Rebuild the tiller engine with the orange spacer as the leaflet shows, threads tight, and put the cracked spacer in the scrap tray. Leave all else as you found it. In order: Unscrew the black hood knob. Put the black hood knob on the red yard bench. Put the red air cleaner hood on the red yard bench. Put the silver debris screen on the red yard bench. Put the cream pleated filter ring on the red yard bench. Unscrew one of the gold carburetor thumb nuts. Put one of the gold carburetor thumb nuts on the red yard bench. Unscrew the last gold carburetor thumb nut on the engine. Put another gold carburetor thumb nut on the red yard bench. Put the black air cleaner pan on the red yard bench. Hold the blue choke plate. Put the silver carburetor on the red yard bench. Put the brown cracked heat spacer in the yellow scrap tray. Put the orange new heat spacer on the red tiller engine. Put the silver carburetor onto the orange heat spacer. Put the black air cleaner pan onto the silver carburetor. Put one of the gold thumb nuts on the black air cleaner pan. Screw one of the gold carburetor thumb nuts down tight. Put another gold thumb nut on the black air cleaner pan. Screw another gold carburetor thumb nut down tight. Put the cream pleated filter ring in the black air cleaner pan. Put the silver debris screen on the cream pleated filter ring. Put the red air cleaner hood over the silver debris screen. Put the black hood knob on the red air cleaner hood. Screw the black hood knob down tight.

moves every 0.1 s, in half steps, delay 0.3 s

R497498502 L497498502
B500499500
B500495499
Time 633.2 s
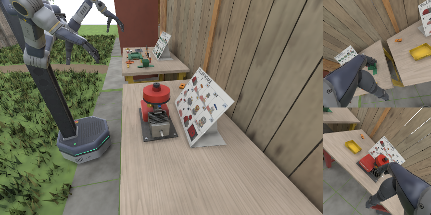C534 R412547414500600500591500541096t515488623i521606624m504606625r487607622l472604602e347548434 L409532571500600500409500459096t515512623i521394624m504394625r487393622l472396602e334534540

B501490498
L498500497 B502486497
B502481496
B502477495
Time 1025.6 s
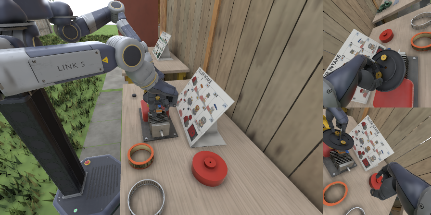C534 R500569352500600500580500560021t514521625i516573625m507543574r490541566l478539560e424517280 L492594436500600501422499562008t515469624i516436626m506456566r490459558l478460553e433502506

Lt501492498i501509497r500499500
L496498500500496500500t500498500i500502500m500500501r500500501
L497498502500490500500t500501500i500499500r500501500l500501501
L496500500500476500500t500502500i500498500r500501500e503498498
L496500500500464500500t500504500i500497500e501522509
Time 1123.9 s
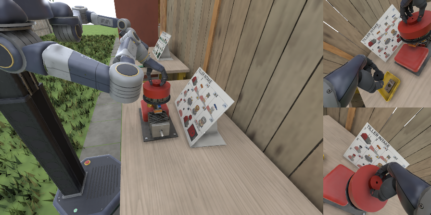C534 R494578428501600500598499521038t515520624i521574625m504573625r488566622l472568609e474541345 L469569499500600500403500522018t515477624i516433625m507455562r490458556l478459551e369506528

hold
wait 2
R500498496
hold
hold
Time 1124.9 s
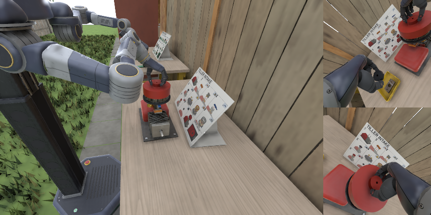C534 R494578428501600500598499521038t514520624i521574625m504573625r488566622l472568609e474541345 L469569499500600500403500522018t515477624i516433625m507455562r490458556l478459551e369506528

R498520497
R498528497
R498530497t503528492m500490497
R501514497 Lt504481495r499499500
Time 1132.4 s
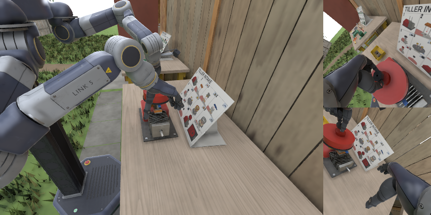C534 R500569352500600501580500560096t515488623i521606624m504607626r487607622l472605602e427547286 L494578428500600500501500400018t515477624i515434625m507455562r490457556l478459551e453503462

L498502501502504499500t502483496
L498502501502524499500
L498500501500552500500e492480522
L498496501498582501500
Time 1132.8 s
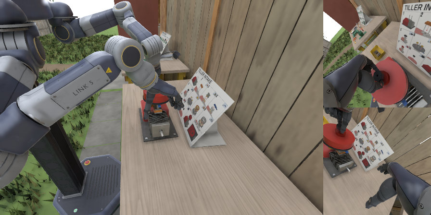C534 R500569352500600501580500560096t515488623i521606624m504607626r487607622l472605602e427547286 L494579428500600500501500400018t515477624i515434625m507455562r490457556l478459551e454503462

L498498501500606500500e475458561
L497498499500616500500e470476583
L497498499500616500500
L497498499497616499500t500484496
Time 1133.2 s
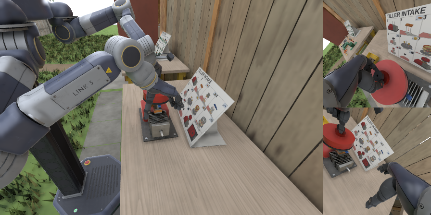C534 R500569352500600501580500560096t515488623i521606624m504607626r487607622l472605602e427547286 L495580428499600500464500407018t516477624i515434625m507455562r490457556l478459551e452500467

L494498499497614499500e448498597
L494498499499600498500
L494498499500582500500e462502555
L494498499498574501500t499487497i502514496
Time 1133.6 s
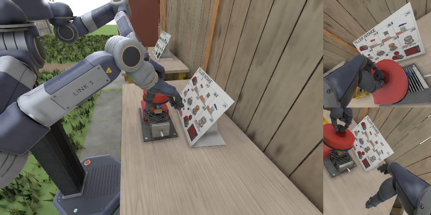C534 R500569352500600501580500560096t515488623i521606624m504607626r487607622l472605602e427547286 L495580428499600500405500469018t516477624i515433625m507455562r490457556l478459551e444496487

L494498499498568501500t500495499i501506499
L496496500497558499500t501501500i500501500
L494498502498518501500t501502500i500499500e495524518
L495498503498470501500t501504500i500498500e507516500
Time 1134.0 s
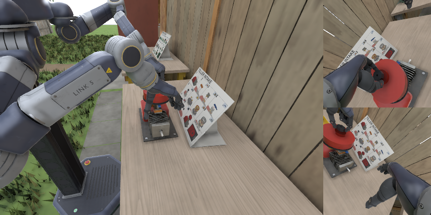C534 R500569352500600501580500560096t515488623i521606624m504607626r487607622l472605602e427548286 L495580428500600501407500536018t515476624i515432625m507455562r490457556l478459551e435496500

L497498502498444501500t500505500i500498499
L499498503500436500500t500503500i500499499
L498500504500424500500
L498498501500406500500e546496435
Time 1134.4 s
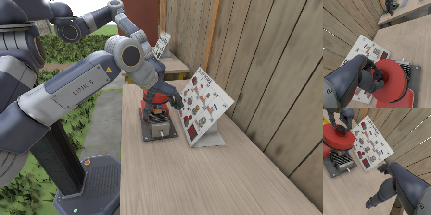C534 R500569352500600500580500560096t515488623i521606624m504607626r487607622l472605602e427547286 L494579428500600500412500548022t516478624i514428625m507455562r490457556l478459551e434500504

L498498501500394500500
L500498500502386499500e558512401
L497500499500382500500i501499500m500501505r500502503l500500503e551516398
L497500499500382500500t499500501i501499501m500502510r500502506l501502508
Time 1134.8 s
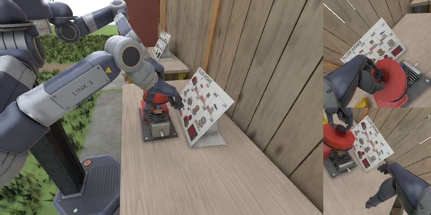C534 R500569352500600501580500560096t515488623i521606624m504607626r487607622l472605602e427547286 L494579428499600500400499492026t516481624i514427625m507455562r490457556l478459551e441500495

L497500502501382502500t499496501i500503501m499501511r500502509l501502508e535542413
L495502503501382502500t499495500e525526413
L494500502501428502500t500494500i500505500
L497498499500502500500t500496499m500499500e499488491
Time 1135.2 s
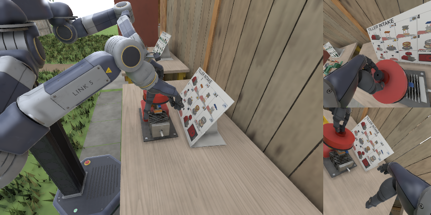C534 R500569352500600501580500560096t515488623i521606624m504607626r487607622l472605602e427547286 L494579428501600499443500418025t516482624i515426625m507457568r490459559l478460554e451504475

L497498502500562500500t501491498i501509498m500500498r500500499l500500499e488468529
L496498505500598500500t501487497i502514496m500500497r500500497l500500497
L497498502498614501500t501486497i502515496m500500497l501500497
L498498501498618501500t499485496m500500497r500500497
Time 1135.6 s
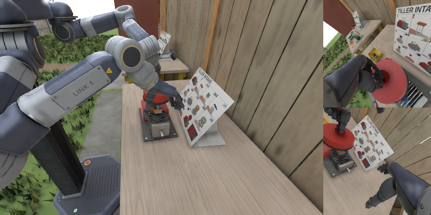C534 R500570352500600501580500560096t515488623i521606624m504607626r487607622l472605602e427547286 L494579428500600500486500401019t515477624i515429626m506457574r490460566l479461560e454506465

L496498500500618500500t499485496i502515496m500500497r500500497l501499498e455484596
L496498500500618500500m500500497l501500498e446486597
L496498500500608500500m500500497r500499497l500500498
L496498500499590498500e455502567
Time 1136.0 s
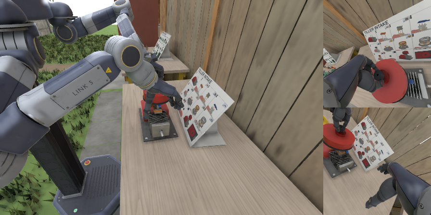C534 R500569352500600501580500560096t515488623i521606624m504607626r487607622l472605602e427547286 L494580428499600500419499441016t516475624i515432625m506457570r490460562l479461557e448500481

L496498500497580499500m500500497r500499497l500500498
L496498500498574501500
L496498500497566499500t499487497m500499498r500499498l500499498
L496496500497548499500e486524526
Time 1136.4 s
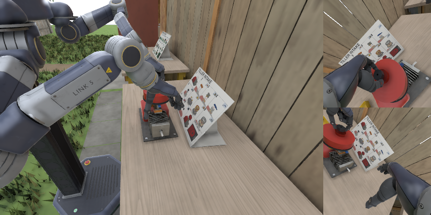C534 R500569352500600501580500560096t515488623i521606624m504607626r487607622l472605602e427547286 L494580428500600501401500516015t516474624i515431625m506457567r490459559l479460554e437498499

L497496502497522499500
Lm500499499r500499499l500499499
hold
hold
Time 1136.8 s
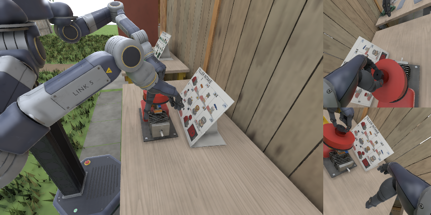C534 R500569352500600501580500560096t515488623i521606624m504607626r487607622l472605602e427547286 L494579428500600501420500560016t515473624i515430625m506456564r490458557l478459552e433502506

L496498500500496500500t500494498i501508498
L496498500500490500500t501500500i500500501
L496498500499470503500t500502500i500499500e509492487
L496498500499448503500t500503500i500498500
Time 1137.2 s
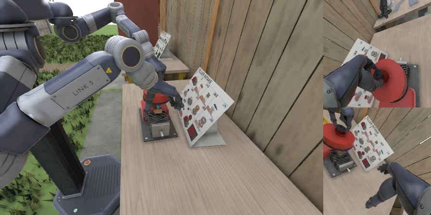C534 R500569352500600501580500560096t515488623i521606624m504607626r487607622l472605602e427547286 L494579428500600500421500561016t515474624i515431625m506455563r490457556l478458551e432502506

L498500501500438500500t500504500i500498499
L501500502502426499500t500505500i500497499m500501503r500501502l501501502
L499500503500410500500m500502507r500503504l501502503e543496441
L498498501499398498500t500503500i500499500m500502508r500502506l501502505
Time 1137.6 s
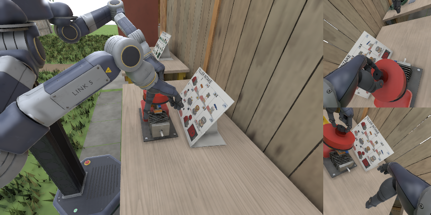C534 R500569352500600501580500560096t515488623i521606624m504607626r487607622l472605602e427547286 L494579428499600500407499538021t515476624i515426626m506455563r490457556l478458551e434499504

L500498500501390497500m500500506r500501504e556508409
L499498498500384500500m500499504
L497500499501382502500r500500502l500500502e546526401
L496500500501382502500t500496500i500504500m500500502r500500504l500500503
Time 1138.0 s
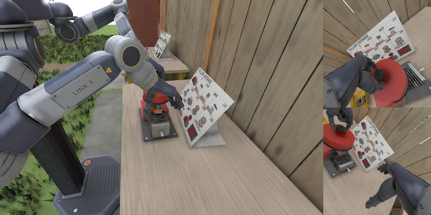C534 R500569352500600500580500560096t515488623i521606624m504607626r487607622l472605602e427547286 L494579428500600499405500469025t515481624i515424625m506457571r490460561l479461555e442499492

L496500500501382502500e528538418
L493502500499404503500i500504500e517516430
L496500500500470500500t501501500i500504500
L498498501500538500500i500504500e493478514
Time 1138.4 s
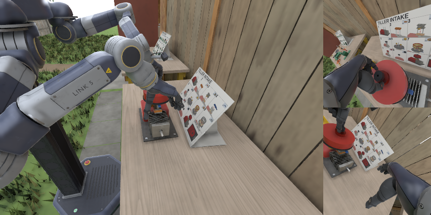C534 R500569352500600501580500560096t515488623i521606624m504607626r487607622l472605602e427547286 L494579428501600500464500407023t515479624i515426625m506456574r490460565l479461559e452504472

L495500503498586501500t501500500i500501500
L497498502498610501500t501494499i501505499m500500499r500500499l500500499
L497498499500616500500t501487498i502511498m500500497r500500497l500500497
L497498499500618500500t501483497i502515496l501500497e459476591
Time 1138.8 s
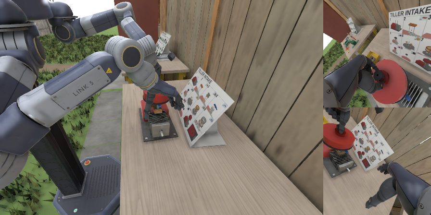C534 R500570352500600501580500560096t515488623i521606624m504607626r487607622l472605602e427547286 L494579428500600500470500405021t515479624i515430625m506457574r490460566l479461559e453504466

L497500499500618500500m500500497r500500497
L496500500498612501500t500485497i502516496m500500497r500500497l501499498e445492592
L496498500497596499500m500500497l501499498
L496500500497580499500i502517495m500500497r500500497l500500498e461504554
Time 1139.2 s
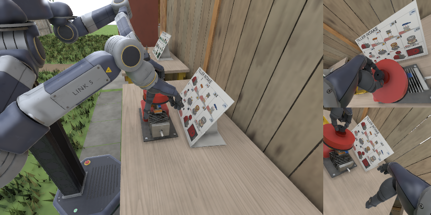C534 R500569352500600501580500560096t515488623i521606624m504607626r487607622l472605602e427547286 L494579428499600501407500463016t516475624i516431625m506457571r490460563l479461556e446498484

L494500499498572501500t500490498i502513497l500500499
L496500500498566501500t500497499i500505499m500500501r500500501
L497500499497552499500t500501500i501500500l500500501
L496500500497508499500t501503500i501499500
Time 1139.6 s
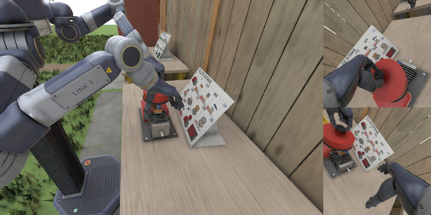C534 R500569352500600501580500560096t515488623i521606624m504607626r487607622l472605602e427547286 L494579428500600501405500532015t516473624i515430625m506456567r490460560l479460554e436497500

L496500500498464501500t501503500i501497500
L497500499501444502500t500504500i500497500
L500500500500436500500t500503500
L500498500499420498500
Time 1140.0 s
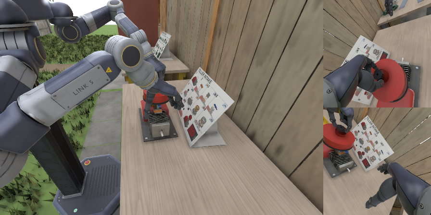C534 R500569352500600500580500560096t515488623i521606624m504607626r487607622l472605602e427547286 L494579428500600500414500551019t516475624i516427625m506456569r491460561l479460555e433499505

L498498501499406498500t500503500m500500502r500500502l500500502e548500434
L498498501500396500500t499503500m500500504e554502413
L500498500500388500500m500500504r500500503l500500503e553510404
L497500499500384500500m500500503
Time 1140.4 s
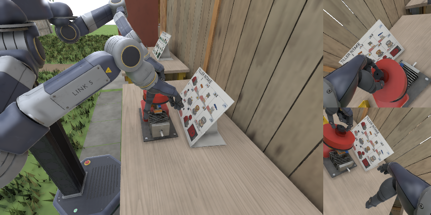C534 R500569352500600501580500560096t515488623i521606624m504607626r487607622l472605602e427547286 L494579428500600500400500498023t516479624i516425625m506456569r491460561l479460555e438498497

L497500499501382502500t499499500i499501500m500500502r500500503l500501503e542534406
L497500502501380502500t499495500i499505500
L495500503501384502500t500496500e526540422
Lt500496500i500505500e510504449
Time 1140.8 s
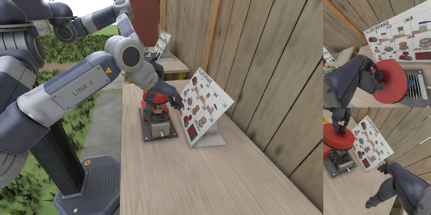C534 R500569352500600501580500560096t515488623i521606624m504607626r487607622l472605602e427547286 L494579428501600499435500424026t515481624i516425625m506457573r491460565l478460558e449500479

L496500500500508500500t501499500i500502500
L497498502500564500500t501494499i501507498m500500499r500499498l501499498
L497498502498600501500t501489498i502512497m500500497r500500497
L498498501498614501500t501486497i502514496l501500497e472468578
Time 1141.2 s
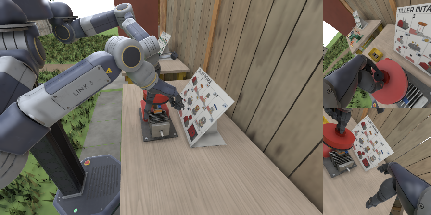C534 R500569352500600501580500560096t515488623i521606624m504607626r487607622l472605602e427547286 L494579428500600500490500401020t514478624i515430626m506457574r491460566l478461560e454505464

L497498499500618500500t501486496i502514496m500500497r500500497l500500497
L497498499500618500500t500486497m500500497r500500497e454476591
L497498499500616500500t500485497i502516496m500500497r499500497l500500498
L496498500499604498500m500500497r499500497l501499498e449496583
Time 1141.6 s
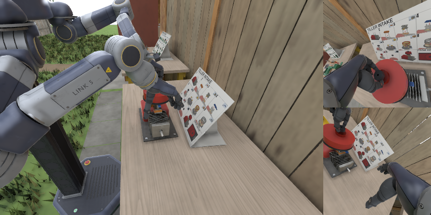C534 R500569352500600501580500560096t515488623i521606624m504607626r487607622l472605602e427547286 L494579428500600500425500434016t516476624i515432625m506457571r491460563l479461557e449499476

L494498499497586499500m500500497l501499498
L496500500498576501500m500500497r500499497l500499498e465504546
L496500500498570501500
L496498500498564501500t500488497i503517496m500499498r500499498l500499498
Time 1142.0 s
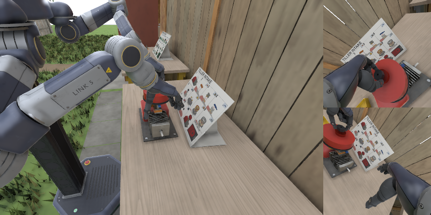C534 R500569352500600501580500560096t515488623i521606624m504607626r487607622l472605602e427547286 L494579428500600501401500511015t516474624i515431625m507457567r490460560l479460554e439495495

L496498500497546499500
L496498500497520499500t500490497i503516496m500499498r500499499l500499499
Lt499490497i502515496r500498499
L496498498499500503500
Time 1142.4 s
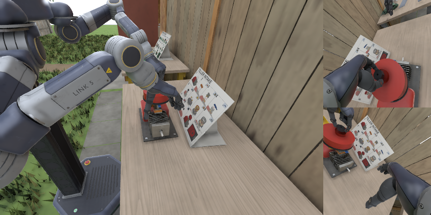C534 R500569352500600501580500560096t515488623i521606624m504607626r487607622l472605602e427547286 L494579428500600501418500558015t516473624i515430625m507456564r490459557l478459552e433498504

Li502517496
L496498500t501488497i503518495
Lt501487497
L496498500498496501500t500493498i501509498
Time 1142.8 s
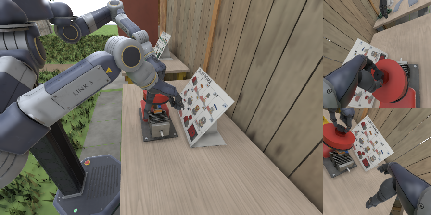C534 R500569352500600501580500560096t515488623i521606624m504607626r487607622l472605602e427547286 L494579428501600501422500562016t515474624i515431625m507455563r490457556l478458551e432500505

L496500500498494501500t499500500i499500500
L494500502499480503500t500502500i500498500e506496491
L496500500499458503500t500503500i500498500e512504490
L498500501501444502500t500504500i500498500
R498500501 L499500503500438500500t500504500i500498500
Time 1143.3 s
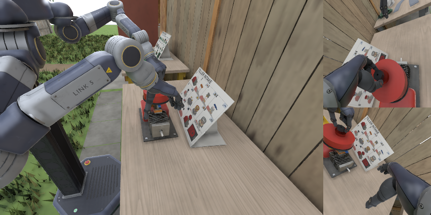C534 R500569352500600501580500560096t515488623i521606624m504607626r487607622l472605602e427547286 L494579428501600500421501561017t514475624i514430625m507455563r490457556l478458551e432500505

L499500503500424500500i500498500
L498498501500408500500m500500501e546504439
L499498498500396500500t501502501m500501505r500501502l500500503e556506417
L499498498500388500500m500500506r500502506l501502505e555508405
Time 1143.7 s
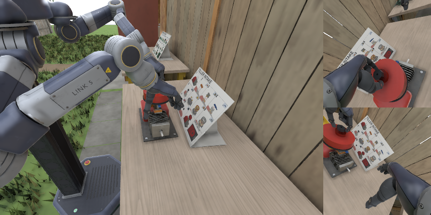C534 R500569352500600501580500560096t515488623i521606624m504607626r487607622l472605602e427547286 L494580428500600500404500528023t514479624i514426626m507455563r490457556l478458551e436499502

L497500499500382500500i501500500m500500506r500501504l501503504
L497500499502380499500m500500506l500502504e544532403
L496500500501382502500t500494500i500506500m500501505r500501505l500501504
L494500502499382503500e524524416
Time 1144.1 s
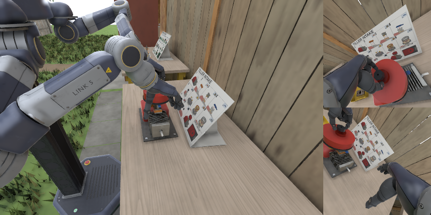C534 R500569352500600500580500560096t515488623i521606624m504607626r487607622l472605602e427547286 L494579428500600499411499453026t515481625i514424626m507456567r490459559l478459554e446501486

L494502502501422502500t500494500i500506500
L497498499501494502500t501497499i501503499e501490483
L497500502500556500500t501492498i501507498m500500498r500500499l501500498e490472525
L498498504500594500500t501487496i502513496m500500497r500500497
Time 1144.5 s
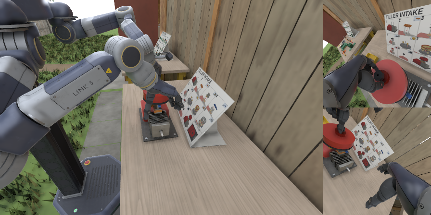C534 R500569352500600500580500560096t515488623i521606624m504607626r487607622l472605602e427547286 L494580428500600499482499402020t515478625i515429626m507457573r490460565l478461559e454507467

L497498502500612500500t500485496i502515496m500500497l501500497
L497498502498618501500t500484496i502516496m500500497r500500497
L497498502498618501500m500500497r500500497l501500497e454480599
L496498500500618500500m500500497r500500497
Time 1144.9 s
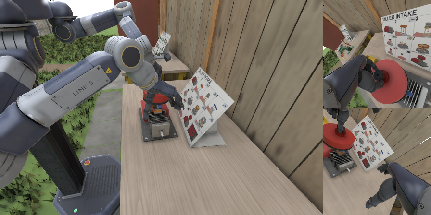C534 R500569352500600501580500560096t515488623i521606624m504607626r487607622l472605602e427547286 L494580428500600500454500411017t516476624i515431625m507457572r490460564l479461558e452503471

L496498500500610500500m500500497r500500497l500500498e445492588
L496498500497592499500t499485496m500500497r500499497l500500498
L494498502497580499500
L496498500498574501500t499492498i501509498r500500499e471510540
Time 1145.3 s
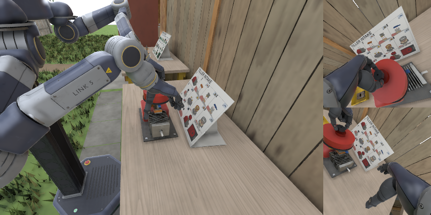C534 R500569352500600501580500560096t515488623i521606624m504607626r487607622l472605602e427547286 L494580428499600501402500479016t516475624i515431625m507457568r491460560l480461555e443499491

L497498502498566501500t501500500i500502500m500500501r500501501l500500501
L497498502497538499500t501502500i500499500m500500502
L496498500499488498500t501503500i501499500r500500501e503504498
L496500500500452500500t500504500i501498500
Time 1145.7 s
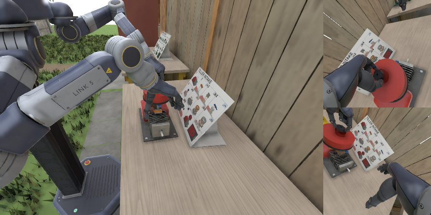C534 R500569352500600501580500560096t515488623i521606624m504607626r487607622l472605602e427547286 L494580428499600501409499542016t515474624i515430625m507457565r491460558l479461553e434499503

L497500499498440501500t500504500i500498500e522484467
L500498500500428500500
L501498502500412500500
L500498500499402498500t499502501m500500503r500500503l500500502e551502424
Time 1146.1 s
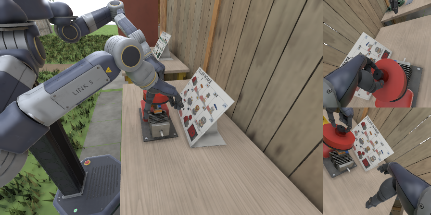C534 R500569352500600501580500560096t515488623i521606624m504607626r487607622l472605602e427547286 L494580428500600501409500541021t516477624i515426625m507457567r491460559l479461554e434500504

L500500500500392500500m500500505
L497498499500384500500t499501500m500500505r499500503e553518402
L496500500500382500500m500500504r499500502l500500502
L496500500501382502500t500494500i501505500r499499504l500500504e538534407
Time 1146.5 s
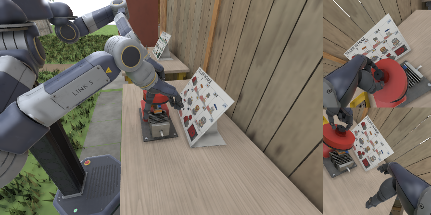C534 R500569352500600500580500560096t515488623i521606624m504607626r487607622l472605602e427547286 L494580428500600499402500480024t516480624i515425625m507457568r491460560l479461554e442499492

L496502500501380502500t500495500
L496500500501402502500t500495500i500505500e517518427
L496500500501472502500t500498500
L497498502500540500500t501492498i501507498m500500499r500500499l501500499e493474514
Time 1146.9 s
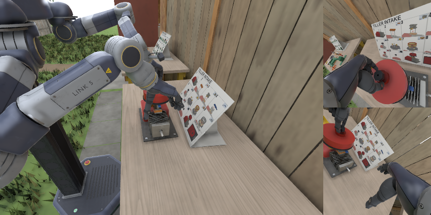C534 R500570352500600501580500560096t515488623i521606624m504607626r487607622l472605602e427547286 L494579428501600499454500411023t515480624i515427625m507457574r490460564l478461558e452504472

L495500503498586501500t502486496i502514496m500500497r500500497l501500497
L497498502500608500500t501484496i502516496
L498496501500616500500t500484496i502516496m500500497r500500497l501500497
L498498501500618500500t499484496m500500497r500500497e458476594
